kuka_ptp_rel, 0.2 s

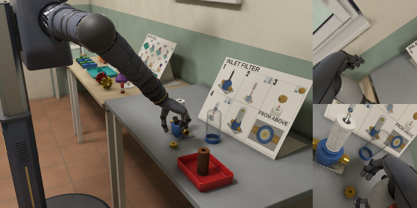R joints 24 95 -67 123 18 -37 86, 383 -431 81, 0 1 -100, 98 -22 0, 44, tips 15 17 124, 24 76 125, 7 76 125, -10 40 66, -22 39 60. L joints 126 -5 -81 54 -96 97 -121, 554 -94 595, 0 0 -100, -100 0 0, 96, tips 15 12 123, 21 -106 124, 4 -106 125, -13 -107 122, -28 -104 102. Torso joints 779. Camera -172 -1296 595, 45 81 -38, 87 -49 -1

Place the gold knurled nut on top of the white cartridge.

R: PTP_REL {A1 -0.79, A2 -2.20, A3 -1.14, A4 -1.62, A5 -3.55, A6 -1.03, A7 2.93}
R: GRIP(43.6)
L: PTP_REL {A1 0.01, A2 0.03, A3 0.01, A4 0.06, A5 0.01, A6 0.01, A7 0.03}
